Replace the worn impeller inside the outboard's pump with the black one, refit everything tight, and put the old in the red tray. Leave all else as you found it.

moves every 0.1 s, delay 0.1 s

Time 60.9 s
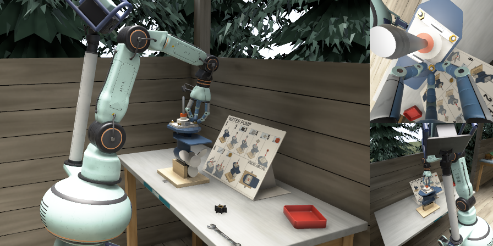C512 R508583664480598507590516541020t500482646i515509647m485508646e448498616

R500500500489553503500
R500500500489553504500
R500500500489555504500
R500500500489554503500
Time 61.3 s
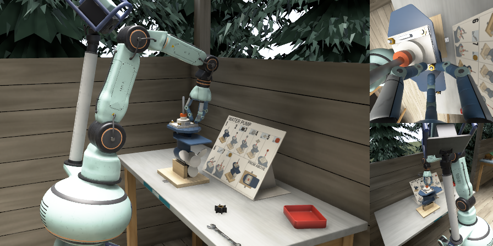C512 R508583664480598506589521460020t500482646i515509647m485508646e448498616

R500500500489554503500
R500500500489554503500
R500500500490553503500
R500500500490554503500
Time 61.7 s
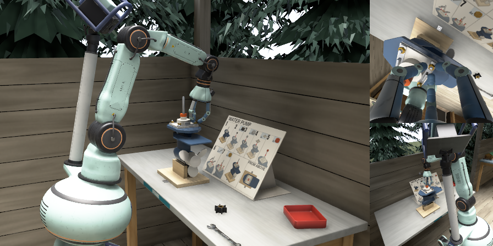C512 R508583664480598506531512406020t500482646i515509647m485508646e448498616

R500501500489553503500
R499504500489553499500
R499506501489549495500
R499504500493530495500
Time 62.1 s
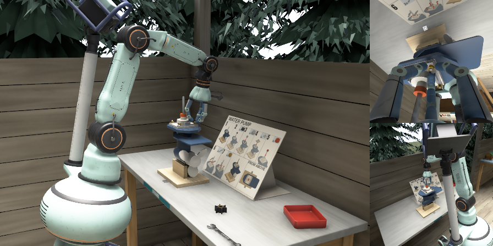C512 R508584664483598506452497412020t500482646i515509647m485508646e447498616

hold
hold
Rm495499502
Rt500505500i496497500
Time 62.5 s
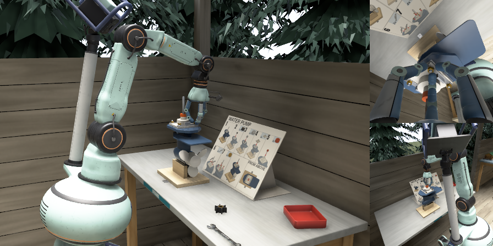C512 R508585663488599504431494428018t500482646i515509647m488509645e446497615

Rm496499501
Rt500505500i495497500
Rt500505500i495497500
Rt500500499i495497500
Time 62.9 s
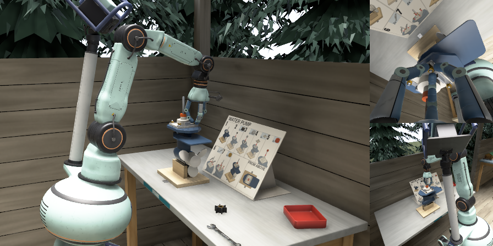C512 R508585663488599504431494428012t500486647i512507647m488509645e446497615

R499502501500500500500t500499500i495497500
Rt500504499i496498498m500497500
Rt500509497i492496495m504495498
Rt500512495i487494491m509492495
R499501501t500512494i486493491m510492494
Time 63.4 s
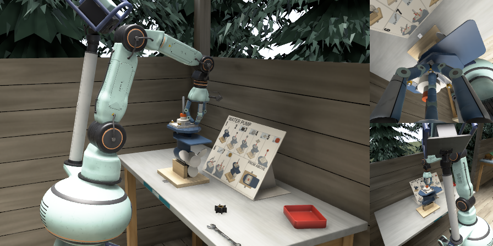C512 R508585663488599504431495428008t500488647i509504647m489509645e446497615

R499501501501496500500
R498502501503476499500t500507496i491498495m505494496
R497502501505454498500t500503499i495501498m503495498
R497503501506444498500t500501500i495499497m503497498
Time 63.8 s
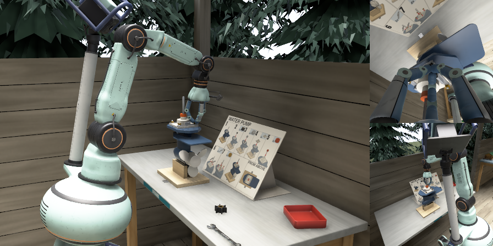C512 R508585664489599504442497419002t500494644i507502645m489508645e445497615

R497503501506442499500t500502499i494498497m504497498
R497504500506443499500t500501500i496498498m503499499
R498504500506441499500
R498504500506441499500t500502499i494497497m503499498
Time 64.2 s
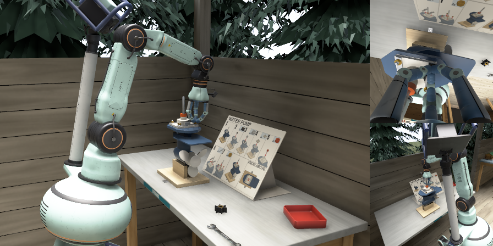C512 R508584664489599504521506402000t500493644i506503644m490505644e445497615

R498504499506442499500t500503498i493496496m504498498
R498504499507441499500t500504498i491495496m505498498
R498504499507442499500t500505498i490495495m506497497
R499504499507442499500t500506497i489495494m507497496
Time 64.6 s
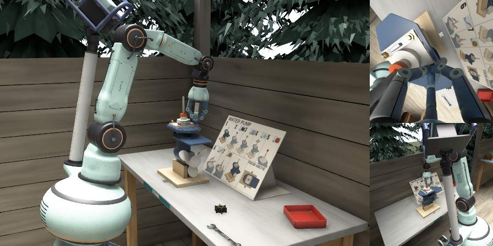C512 R508584664489599504592512463001t500493644i507503645m491504643e445497615

R499504499508442500500t500507496i488494493
R500504498509443502500
R500505498510443503500m507496496
R500504499509443500500
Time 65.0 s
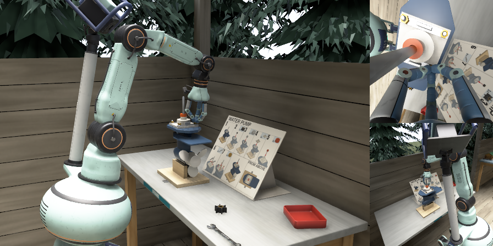C512 R508584664485599506592512537000t500493644i507503645m492505643e446497615

R499504499508443496500
R499504499507443493500t500506497
R499504499506442493500
R500504500506442495500
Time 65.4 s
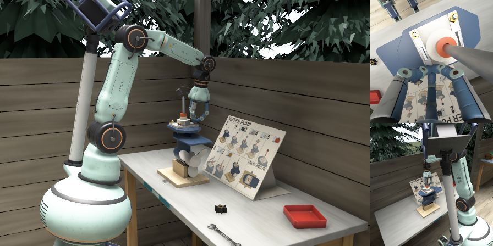C512 R507584664486599505534500594000t500494644i507503645m492506643e446497615

R500505500506442497500
R501505500507443497500
R501505500507442498500
R500505500506442498500
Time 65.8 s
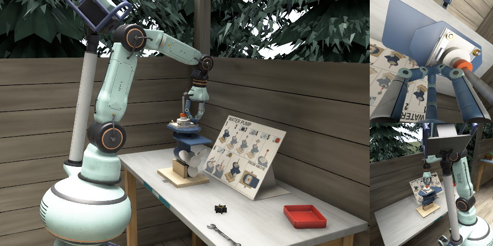C512 R507584664488599504451491587000t500494644i507504645m492506643e445497615

R500505501506442498500
R500505501507441498500
R500505500507445498500
R500505500504466499500
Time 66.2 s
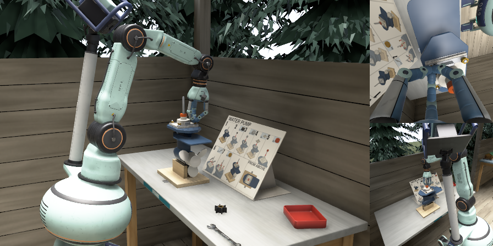C512 R507584664488599504402488518000t500494644i507504645m491506644e445497615

R500505501501487500500
hold
hold
R499504501i489493493
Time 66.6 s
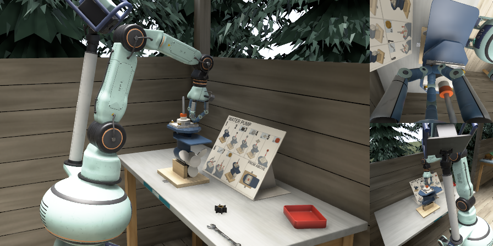C512 R507584664489599504401489488000t500494644i506504645m491505644e445497615

R500502501500503501500t500501499i493496495m504497497
R501500500498522506500t500494502i502501500m498501501
R502499500496543511500t500489503i508504501m494503503
R502499500494553509500t500489503i509504502
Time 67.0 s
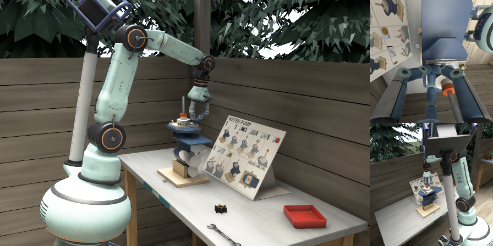C512 R507584664484599505402483512003t500491644i507505645m491505644e446497615

R501499500491555505500t500492502m495503502
R500499499489557504500t500497501i503502501
R500500500489557504500
R500501500489556504500t500501500
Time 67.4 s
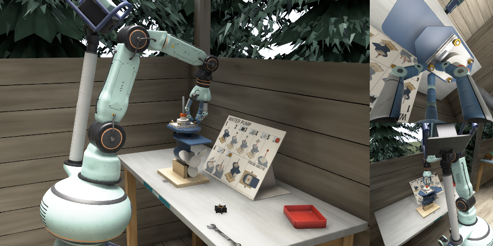C512 R508583664480598507446483582019t500482647i515508647m485509646e448498616

R500500500488556504500
R500500500489555504500
R500500500489555504500
R500500500488557504500
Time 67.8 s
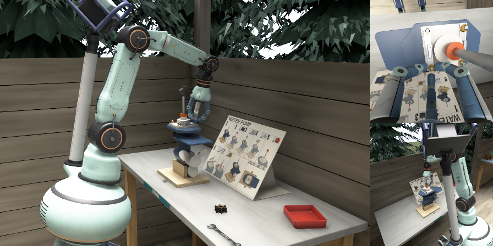C512 R508583664480598507537501593019t500482647i515509647m485509646e448498616

R500500500488557504500
R500500500489556503500
R500500500489557503500
R500500500489556504500
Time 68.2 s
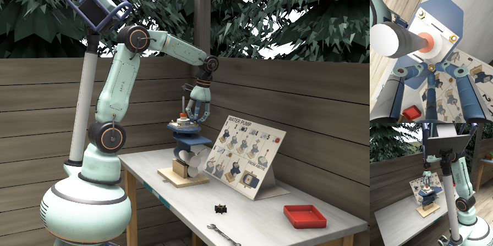C512 R508583664480598506589515543019t500482647i515509647m485509646e448498616

R500501500489556504500
R500500500489557504500
R500500500489556503500
R500500500488556503500
